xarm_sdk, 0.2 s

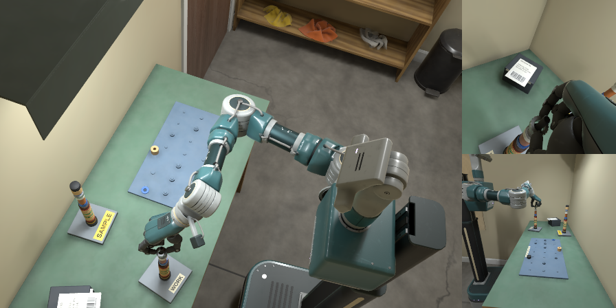R 488 129 231, -8 23 -97, 94 34 0, 12, tips 17 28 105, 18 66 108, 7 44 65, -10 43 57, -22 42 52. Camera 335 460 1332, 3 -52 -85, -97 -22 10
arm.set_servo_cartesian([487.6, 128.9, 230.9, 179.9, -13.9, 109.7])
arm.set_gripper_position(103)
arm.move_thumb(17.3, 28.5, 105.3)
arm.move_index(17.6, 66.1, 107.8)
arm.move_middle(6.7, 44.1, 64.6)
arm.move_ring(-10.0, 42.9, 56.7)
arm.move_little(-22.1, 41.7, 51.6)

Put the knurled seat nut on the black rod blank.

arm.set_servo_cartesian([488.3, 129.0, 216.7, 180.2, -13.7, 109.6])
arm.set_gripper_position(0)
arm.move_thumb(17.3, 33.4, 104.3)
arm.move_index(18.5, 59.1, 105.8)
arm.move_middle(6.7, 45.1, 63.6)
arm.move_ring(-10.1, 43.0, 56.5)
arm.move_little(-21.8, 41.7, 51.6)
